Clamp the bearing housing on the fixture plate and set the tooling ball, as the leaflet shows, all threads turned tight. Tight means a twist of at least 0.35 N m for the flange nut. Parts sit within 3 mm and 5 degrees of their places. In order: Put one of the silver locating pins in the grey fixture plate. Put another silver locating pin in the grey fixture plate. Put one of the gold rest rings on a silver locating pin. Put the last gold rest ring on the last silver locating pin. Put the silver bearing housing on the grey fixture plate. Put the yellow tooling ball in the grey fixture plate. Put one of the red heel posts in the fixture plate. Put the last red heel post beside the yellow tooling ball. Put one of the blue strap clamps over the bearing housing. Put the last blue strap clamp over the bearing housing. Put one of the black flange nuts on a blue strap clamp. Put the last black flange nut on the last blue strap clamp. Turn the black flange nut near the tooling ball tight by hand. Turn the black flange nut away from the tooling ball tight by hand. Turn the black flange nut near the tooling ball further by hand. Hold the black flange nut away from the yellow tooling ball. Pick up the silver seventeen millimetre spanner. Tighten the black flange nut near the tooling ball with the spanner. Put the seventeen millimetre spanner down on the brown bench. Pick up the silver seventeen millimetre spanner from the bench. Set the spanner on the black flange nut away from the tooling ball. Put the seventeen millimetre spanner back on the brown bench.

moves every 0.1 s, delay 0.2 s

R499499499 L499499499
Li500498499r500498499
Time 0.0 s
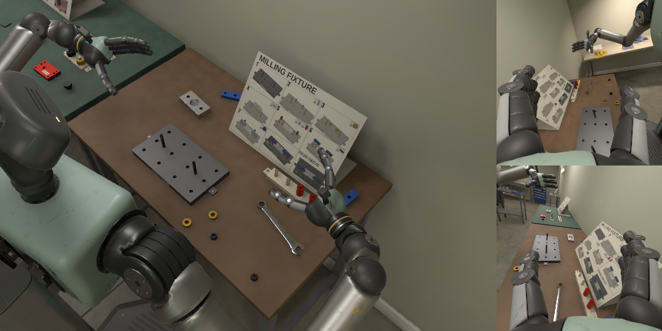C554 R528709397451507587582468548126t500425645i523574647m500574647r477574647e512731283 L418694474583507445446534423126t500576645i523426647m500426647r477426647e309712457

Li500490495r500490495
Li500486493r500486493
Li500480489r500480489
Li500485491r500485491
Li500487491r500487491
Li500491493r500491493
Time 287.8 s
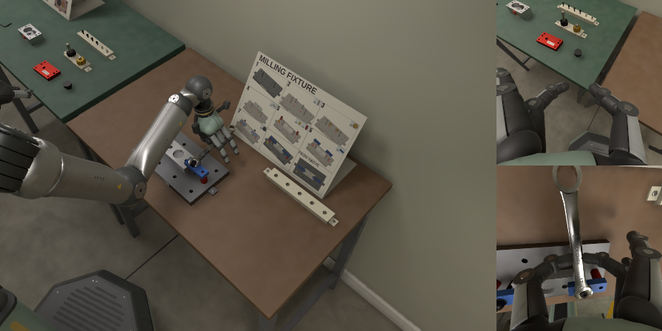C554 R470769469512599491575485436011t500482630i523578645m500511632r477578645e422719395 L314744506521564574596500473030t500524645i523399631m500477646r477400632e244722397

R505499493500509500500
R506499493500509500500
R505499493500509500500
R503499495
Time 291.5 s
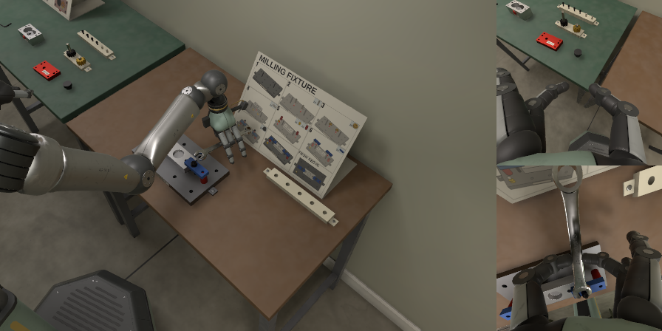C554 R479765469509599489556485418011t500482630i523578645m500511631r477578645e427714400 L314744506521564574596500473030t500524645i523399631m500477646r477400632e244722397

R504501490500482501500
R505502489500479502500
R506501488501477502500
R505502488501475502500
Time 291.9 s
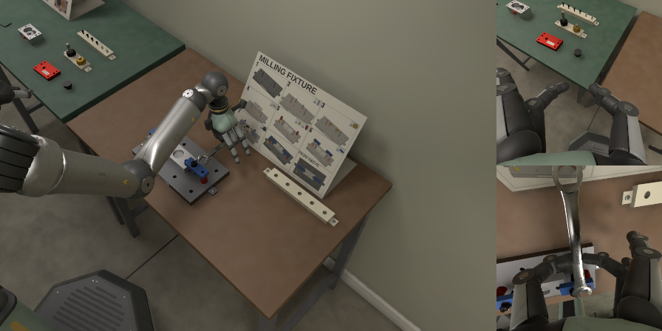C554 R481764466510599490570486430011t500482630i523578645m500511631r477578645e427716397 L314744506521564574596500473030t500524645i523399631m500477646r477400632e244722397

R506502487501475502500
R506502487501475502500
R507502485500475502500
R509503483500475502500
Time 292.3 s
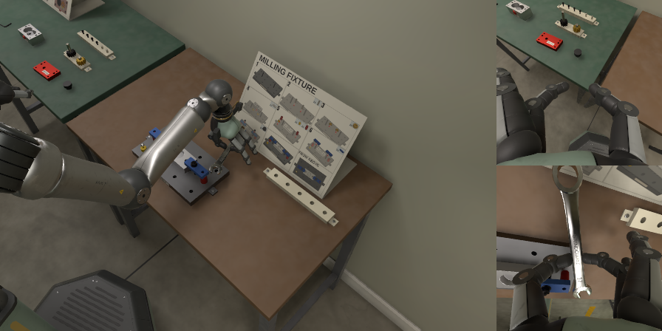C554 R483765461510599495591489460011t500482630i523578645m500511631r477578645e425719392 L314744506521564574596500473030t500524645i523399631m500477646r477400632e244722397

R511504478501475502500
R513505475501475502500
R516507469500476502500
R519508464500477501500
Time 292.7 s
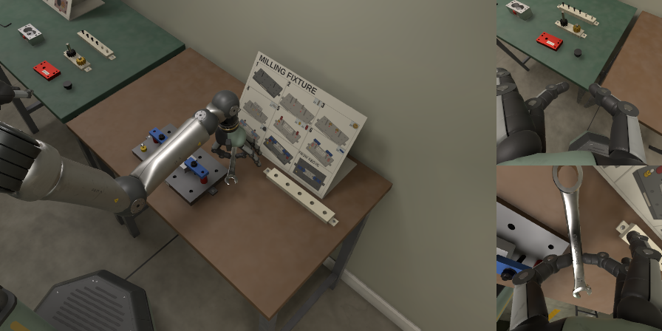C554 R488767454508600499600492498011t500482630i523578645m500511631r477578645e422721389 L314744506521564574596500473030t500524645i523399631m500477646r477400632e244722397

R522508460501480500500
R522509460501484500500t500509495m500488493
R522509460500488500500
R522509459500491500500
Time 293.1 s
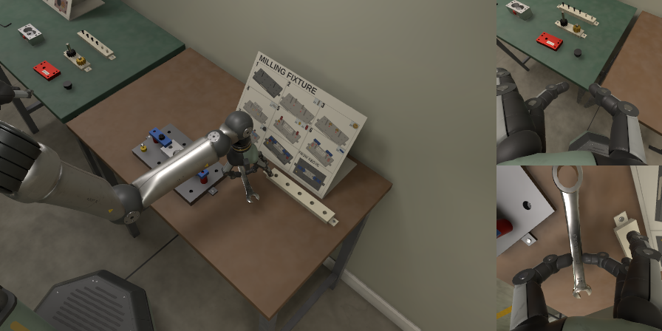C554 R498771437506600503594494535011t500482630i523578645m500511631r477578645e421724383 L314744506521564574596500473030t500524645i523399631m500477646r477400632e244722397

R522509460500492500500
R522509460500493499500
R521508462500494499500
R518507465500494499500
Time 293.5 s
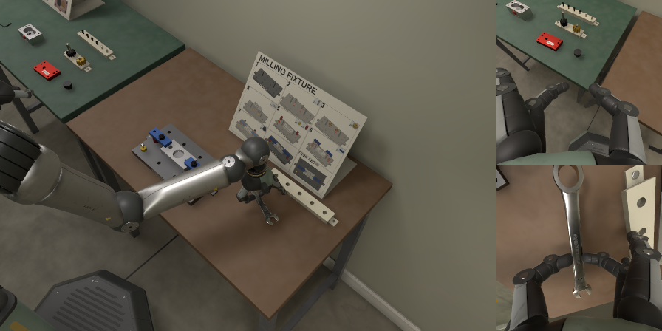C554 R507776422505600503588494547011t500482629i523578645m500511631r477578645e423724380 L314744506521564574596500473030t500524645i523399631m500477646r477400632e244722397

R516505469500495499500
R512506475500496500500e512495490
R508507484500497499500
R504509492
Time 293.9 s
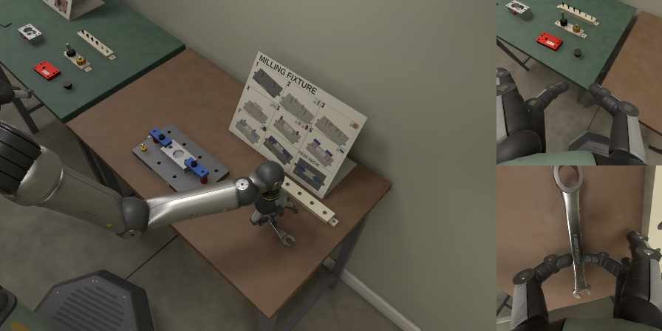C554 R515780407506600504583493555011t500482629i523578645m500511632r477578645e427723375 L314744506521564574596500473030t500524645i523399631m500477646r477400632e244722397

R501508496500499500500
R499505499
R498503500
R498503500
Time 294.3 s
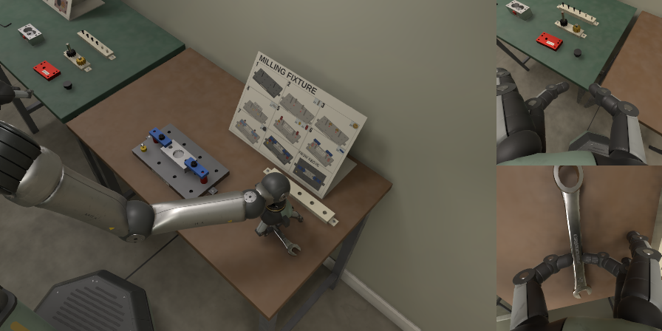C554 R518784402506600504582493557011t500482629i523578645m500511632r477578645e430721372 L314744506520564574596501473030t500524645i523399631m500477646r477400632e244722397

R498502500
R499501500
hold
hold
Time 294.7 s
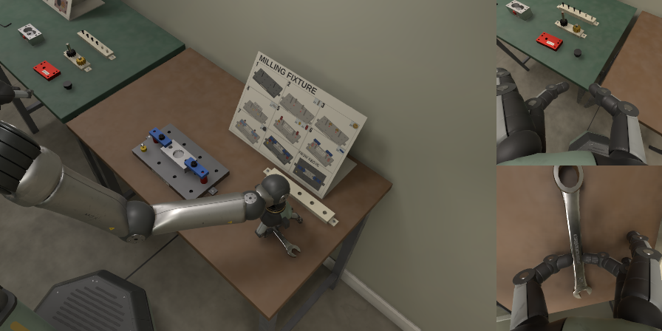C554 R518785402506600504582493557011t500482629i523578645m500511632r477578645e430721372 L314744506521564574596500473030t500524645i523399631m500477646r477400632e244722397

R499501500t500507496m500491494
Rt500502499m500497498
Rt500499500m500501500
hold
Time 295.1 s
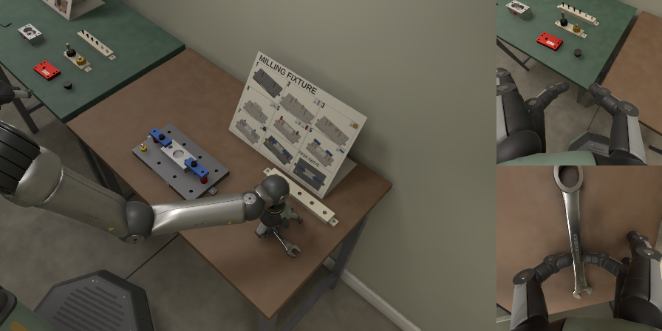C554 R518786402507600505581492557011t500482629i523578645m500511632r477578645e430722372 L314744506521564574596500473030t500524645i523399631m500477646r477400632e245722397

Rt500498500m500501500
Rt500498500m500502500
Rt500496500m500504500
Rt500494500i500505497m500508500r500507497
Rt500492500i500513493m500510499r500512494
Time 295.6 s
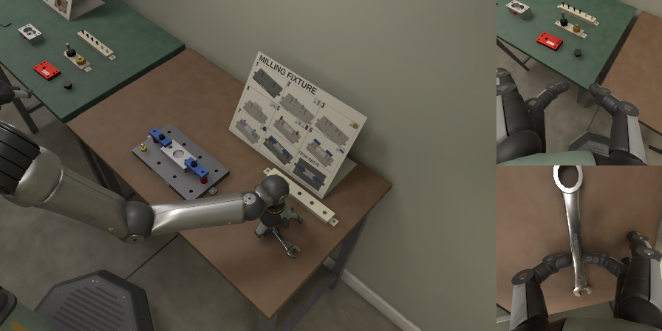C554 R518786402507600505582492557014t500481629i523578645m500513632r477578645e430722372 L314744506521564574596500473030t500524645i523399631m500477646r477400632e245722397

Rt500495500i500518490r500521486
Rt500498500i500519487r500520486
R499498499t500501500i500513490r500513490
Rt500501500i500505496
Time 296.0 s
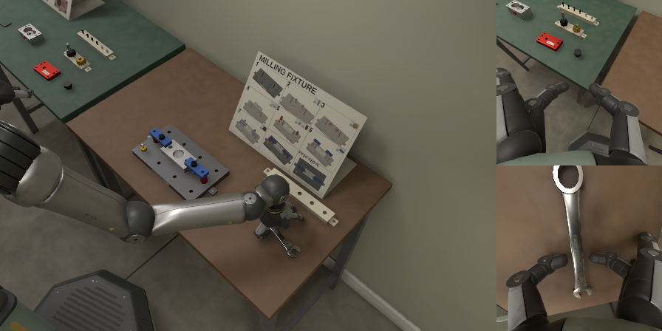C554 R518786402506600504581493557030t500474629i523593637m500522631r477593636e430721372 L314744506520564574596501473030t500524645i523399631m500477646r477400632e245722397

Rr500501499
Ri500504496
hold
Ri500502498
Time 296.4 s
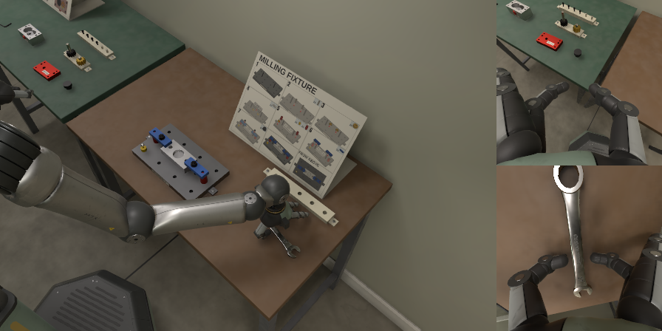C554 R518786402506600504582493557030t500475629i523600631m500523631r477602629e430721372 L314744506521564574596500473030t500524645i523399631m500477646r477400632e244722397

hold
hold
R499492499t500496500m500503500
R498484499t500493500m500507500
R495476498501500497500t500491501m500509501
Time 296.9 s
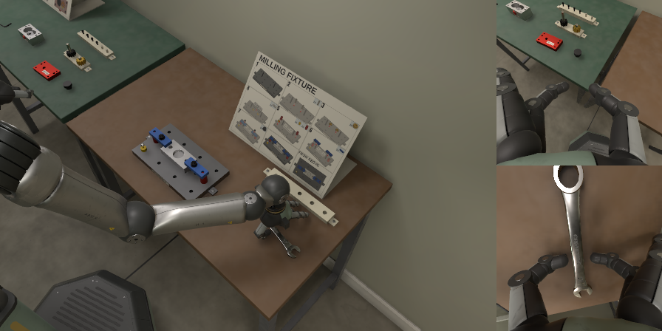C554 R518786402506600504582493557030t500475629i523603629m500523631r477602629e430721372 L314744506520564574596501473030t500524645i523399631m500477646r477400632e245722397

R490472497502500494500
R481468494503500490500
R473466492504501486500
R471466490504501484500
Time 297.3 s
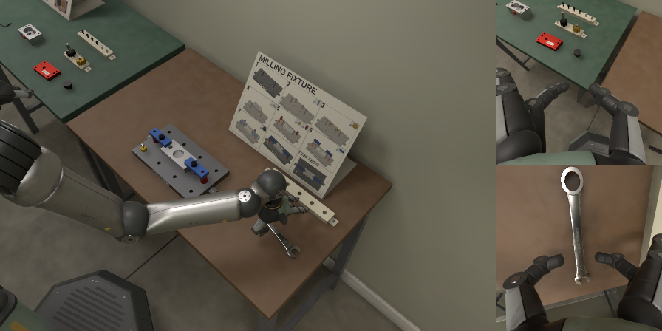C554 R517777401510599506581488557045t500468629i523603629m500531631r477602629e425724373 L314744506520564574596501473030t500524645i523399631m500477646r477400632e245722397

R472467490504500484500
R476471492504500486500
R480477494503501489500
R485483495502500492500
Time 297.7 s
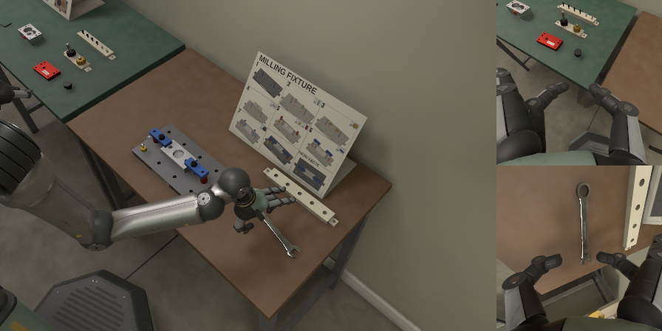C554 R505762398533594512576466555049t500466630i523603629m500532632r477602629e403731371 L314744506521564574596500473030t500524645i523399631m500477646r477400632e245722397

R490488496502500494500
R495494498
R498498499500500499500
hold
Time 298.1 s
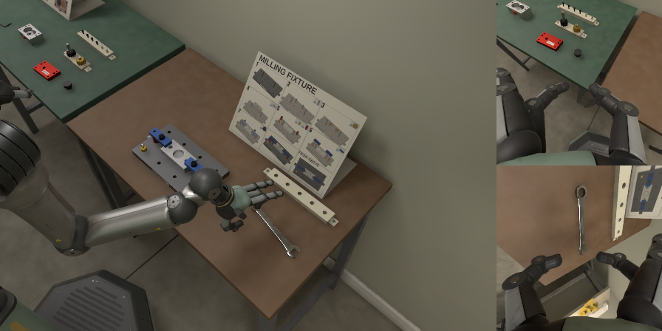C554 R499754396546588516571454553049t500466630i523603629m500532632r477602629e391732368 L314744506521564574596500473030t500524645i523399631m500477646r477400632e245722397

hold
hold
hold
hold
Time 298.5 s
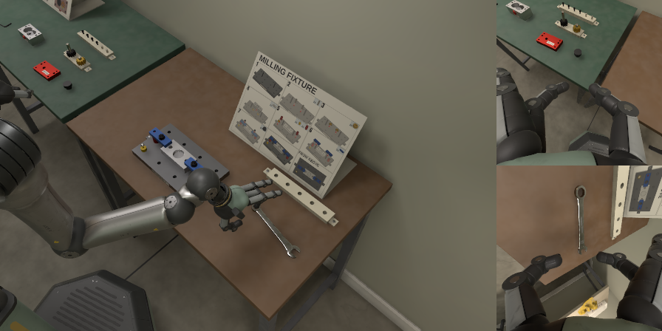C554 R499754396546587516571453553049t500466630i523603629m500532632r477602629e391732368 L314744506521564574596500473030t500524645i523399631m500477646r477400632e245722397

hold
hold
hold
hold
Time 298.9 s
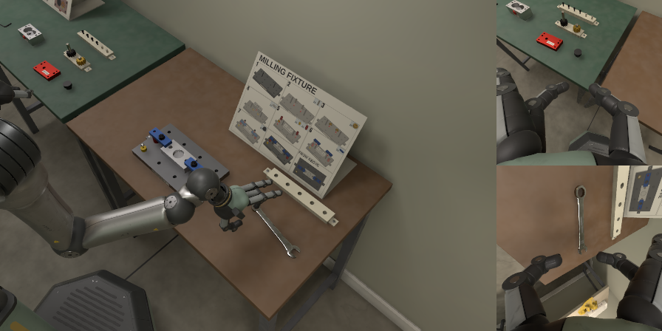C554 R499754396546587516571453553049t500466630i523603629m500532632r477602629e391732368 L314744506521564574596500473030t500524645i523399631m500477646r477400632e245722397

hold
hold
hold
hold
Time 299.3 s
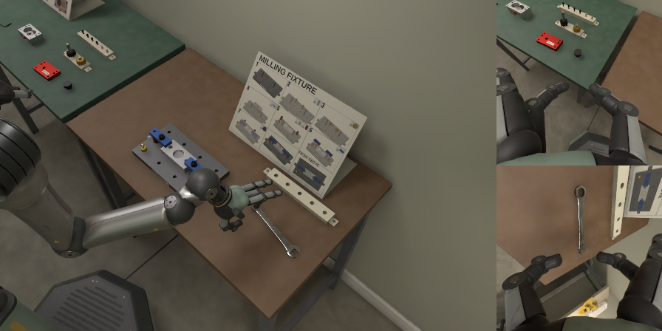C554 R499754396546587516571453553049t500466630i523603629m500532632r477602629e391732368 L314744506521564574596500473030t500524645i523399631m500477646r477400632e245722397

done
